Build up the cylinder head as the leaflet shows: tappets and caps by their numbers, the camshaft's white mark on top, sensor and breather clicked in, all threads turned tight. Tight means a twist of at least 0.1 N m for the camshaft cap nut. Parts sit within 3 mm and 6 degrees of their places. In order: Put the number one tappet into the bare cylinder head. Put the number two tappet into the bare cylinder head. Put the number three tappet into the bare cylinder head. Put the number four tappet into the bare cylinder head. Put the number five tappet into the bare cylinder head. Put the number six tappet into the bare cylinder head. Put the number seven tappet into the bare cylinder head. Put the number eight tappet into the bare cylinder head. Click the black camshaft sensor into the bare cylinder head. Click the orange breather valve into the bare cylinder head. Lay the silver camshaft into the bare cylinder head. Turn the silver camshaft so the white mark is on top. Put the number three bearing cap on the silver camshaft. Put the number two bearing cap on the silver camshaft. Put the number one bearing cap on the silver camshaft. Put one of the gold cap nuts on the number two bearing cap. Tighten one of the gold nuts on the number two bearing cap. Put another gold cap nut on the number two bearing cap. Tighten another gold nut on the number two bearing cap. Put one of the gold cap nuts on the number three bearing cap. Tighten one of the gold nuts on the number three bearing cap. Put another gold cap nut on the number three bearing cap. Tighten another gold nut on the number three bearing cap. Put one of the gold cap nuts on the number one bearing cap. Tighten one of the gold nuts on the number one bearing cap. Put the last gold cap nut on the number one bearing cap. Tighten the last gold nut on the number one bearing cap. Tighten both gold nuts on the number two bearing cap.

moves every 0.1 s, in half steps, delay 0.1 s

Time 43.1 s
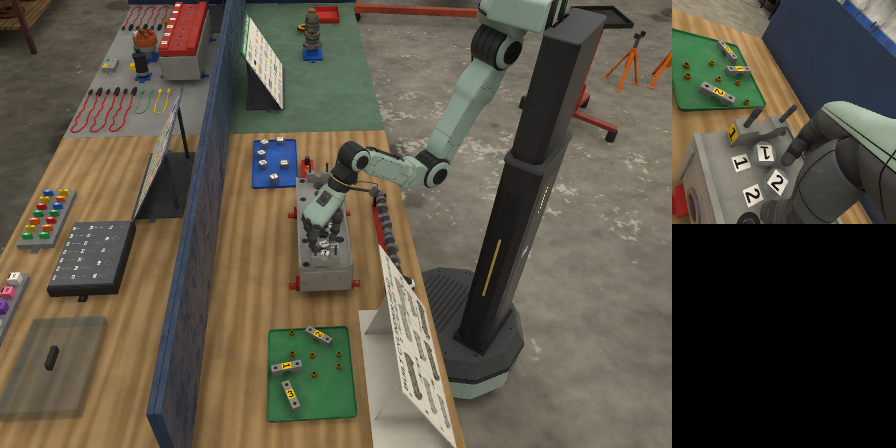C542 R493775537499600501426500432030t520522649i519591650m508552585r487548576e575758603

R501452502r500500502
R500420500
R497396503
R488390519
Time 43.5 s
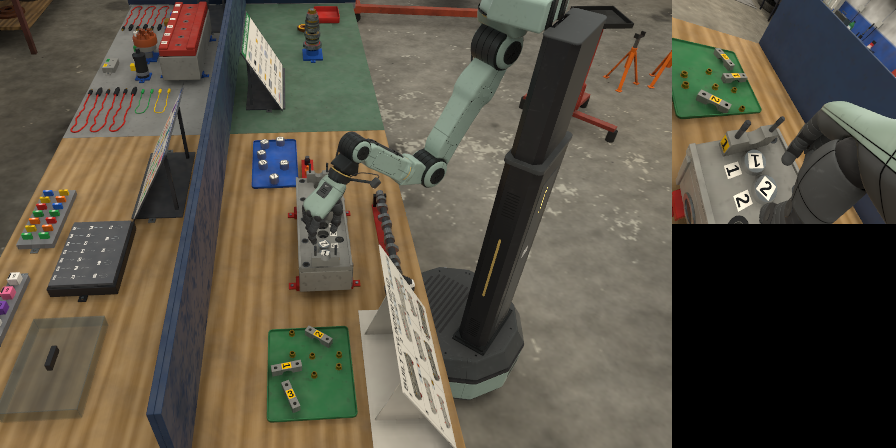C542 R493765537499600501426499432034t519519649i519592650m508552589r486548579e571755601

R475402542
R459438571
R444474594
R438502603
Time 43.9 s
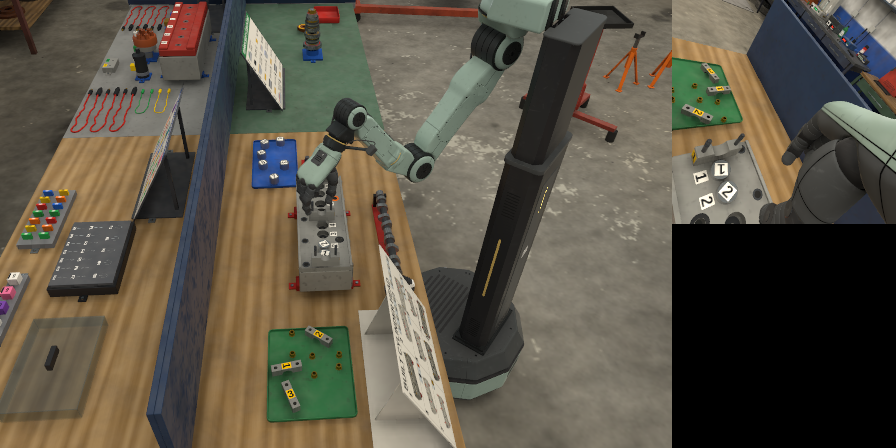C542 R488745545498600501426499432034t519519649i519593650m508552589r486548580e560748600

R440518602
R444530600
R444536600
R448536601
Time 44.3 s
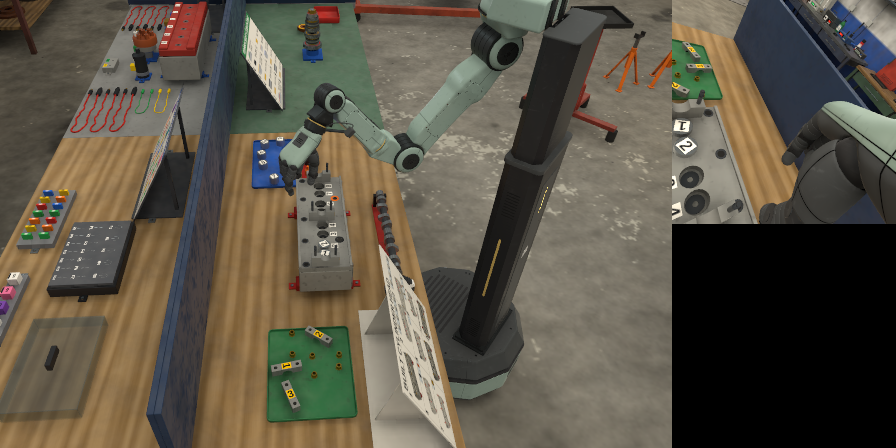C542 R474748568499600500427500432034t519519649i519593650m508552589r486548580e554748611

R452536604
R457538606
R461538607
R466538607
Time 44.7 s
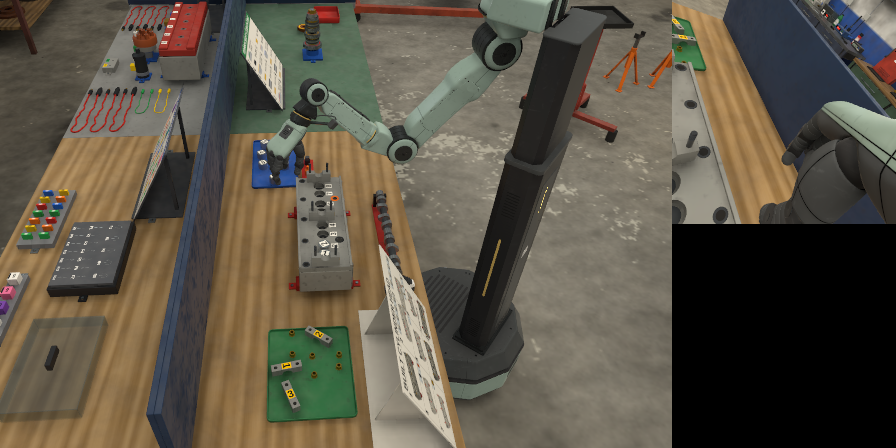C542 R463756591499600500427500432034t519519649i519593650m508552589r486548580e552748623

R468536608500500500500
R474536611
R479536613
R485536613
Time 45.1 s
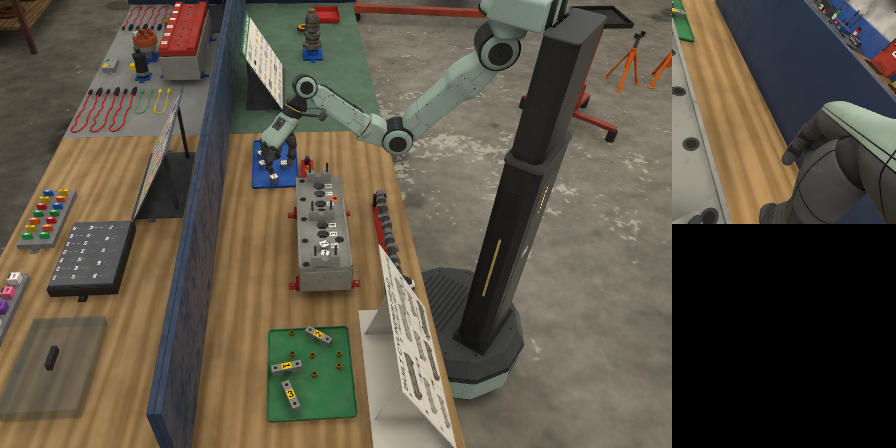C542 R456764615500600500427500432034t519519649i519593650m508552589r486548580e551747635

R489536613
R493538612
R493540612500502500500
R493542612
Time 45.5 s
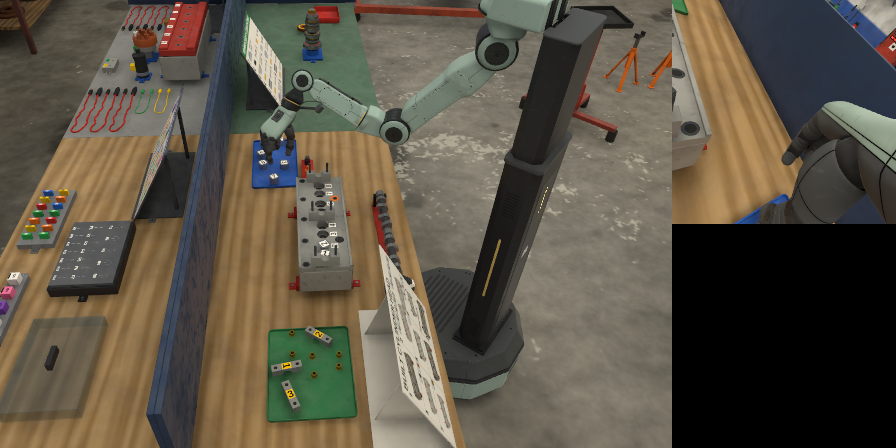C542 R453773640500600500427500432034t519519649i519593650m508552589r486548580e551746646

R494546609
R497554604
R497560593
R498558563502500499500
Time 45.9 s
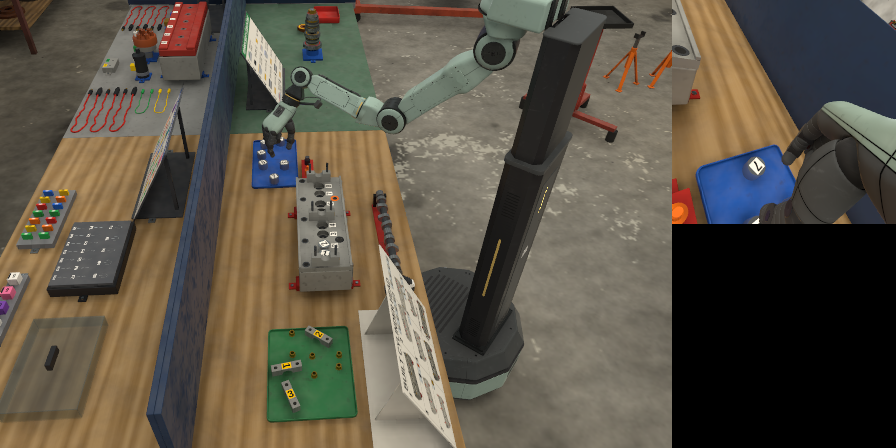C542 R452783664500600499426499433034t519519649i519593650m508552589r486548580e549742657

R499546532
R499524509
R498506501
hold
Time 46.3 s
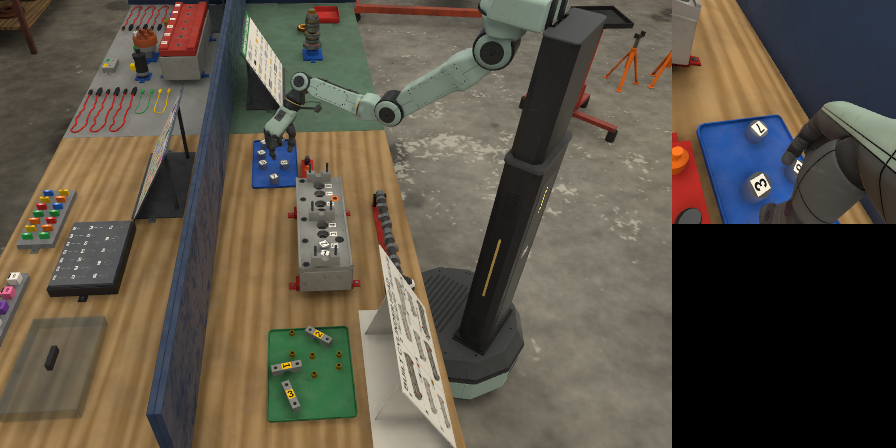C542 R451793673501600499426500432034t519519649i519593650m508552589r486548580e548739662

hold
R508518493t500504500i500496500
R513536484t500506500i500495500
R510542488i500495500
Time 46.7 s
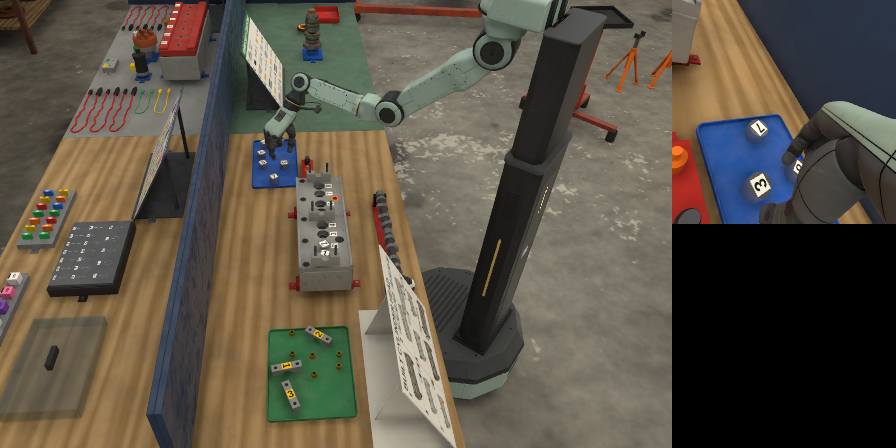C542 R452795673500600500426500432033t519520649i519592650m508552589r486548580e549740661

R504536494t500504500i500495500
R502522499t500504500i501495500
R500508500500498500500i501495500
Rt500504500i501495500
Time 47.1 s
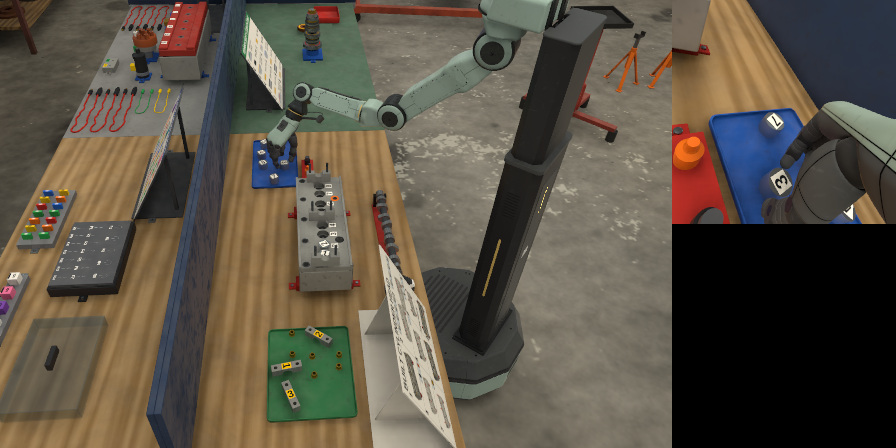C542 R453802671500600500426500432024t520526649i520586650m508552589r486548580e550742660

Rt500504500i500495500
R500498500500502500500t500504500i500495500
Rt500504500i500495500
R500500500t500507498i501492498m500500499r500500499
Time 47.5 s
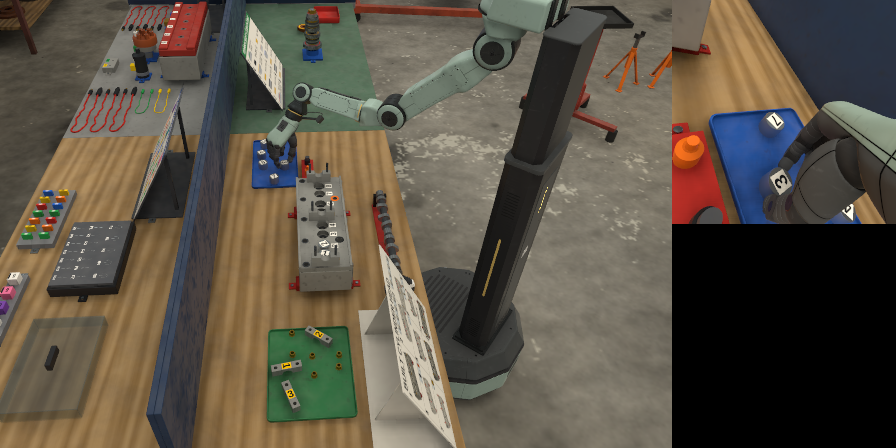C542 R453802671500600500426500432018t520529649i520581650m508552589r486548580e550741660

Rt501516496i502485495m500500497r500500496
R500498500t502523493i504478492m500500496
R500484500m500500496r500500496
R500468500t502523494i503479494m500500496r500500497
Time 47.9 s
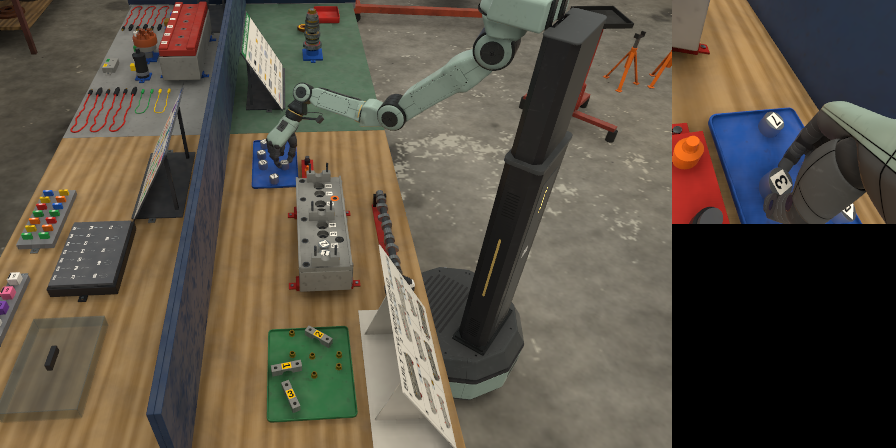C542 R453802671500600500426500433016t519531648i521579649m508552587r486548577e550741660

R502460499m500500496r500500497
R501456497m500500496r500501497
R501448487m500500496r500501497
R501438470
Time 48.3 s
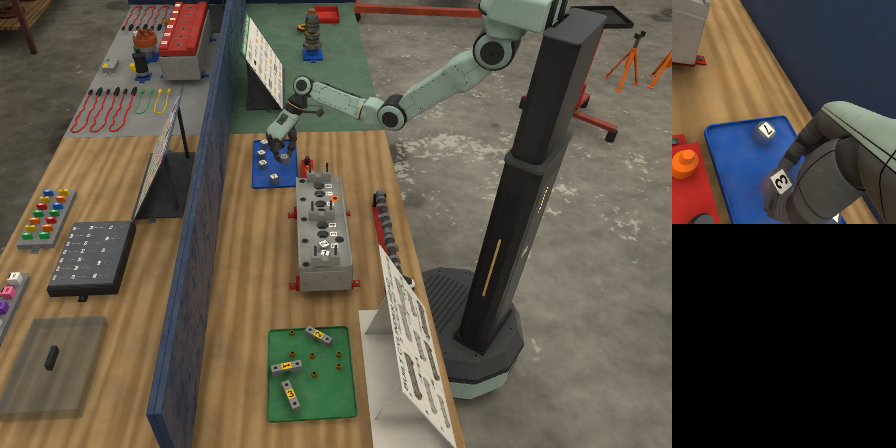C542 R453794671500600500426500433015t519531648i520579650m509552582r486549573e551742660

R501434442t503522494m500500496r500501497
R502434416
R503440401
R503448396m500502499r500501498
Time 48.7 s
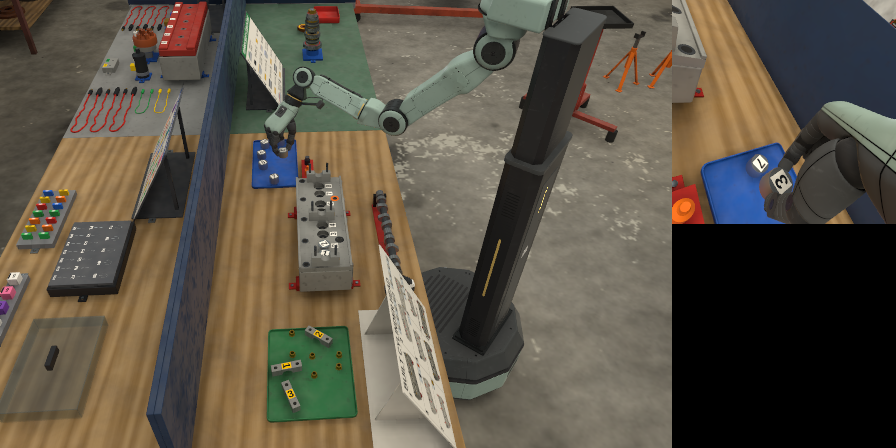C542 R454780659500600500426500433015t519531648i520579650m509552577r486550569e551744654

R503454394
R504454393
R508456392
R511458393
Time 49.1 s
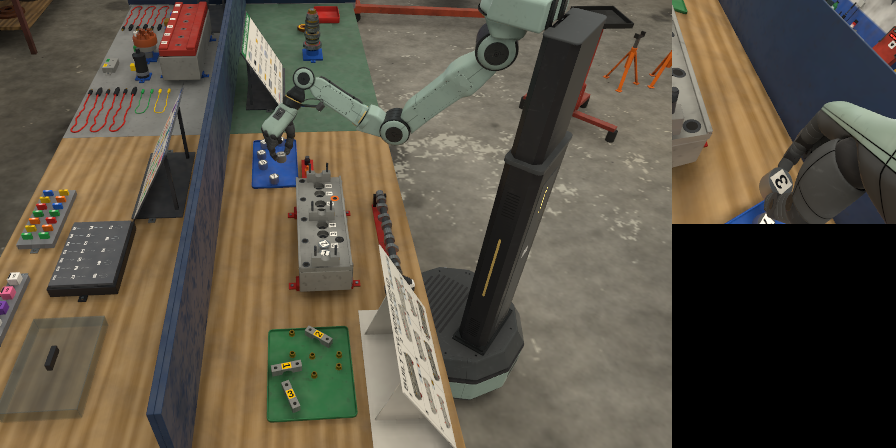C542 R455769636500600500426500433016t519531648i520579650m509554576r486551568e551746644

R518458395
R522456395
R527456396
R532456398
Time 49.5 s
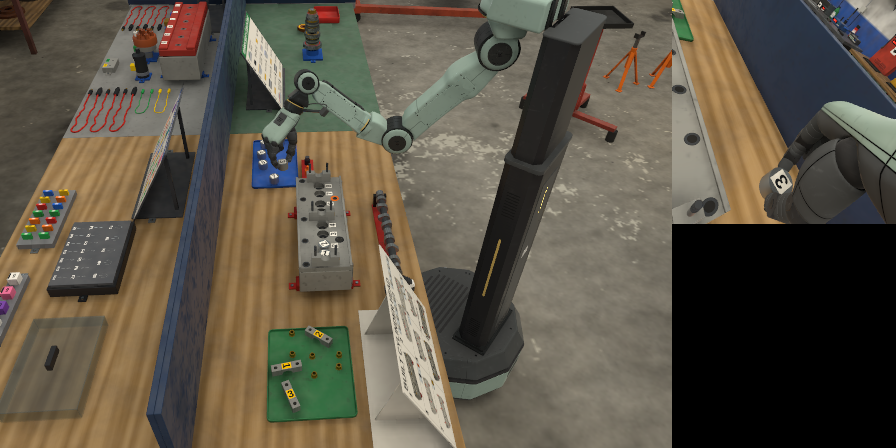C542 R458760612500600500426500433016t519531648i520579650m509554576r486551568e551747633

R537458400
R541456401
R547456403
R552458405
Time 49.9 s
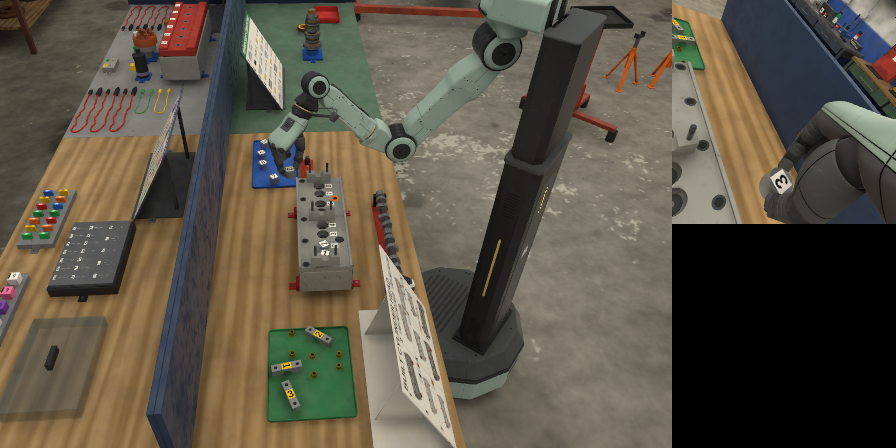C542 R467750590500600500426500433016t519531648i520579650m509554576r486551568e551748622

R556460406
R559464407
R559474407
R559492407
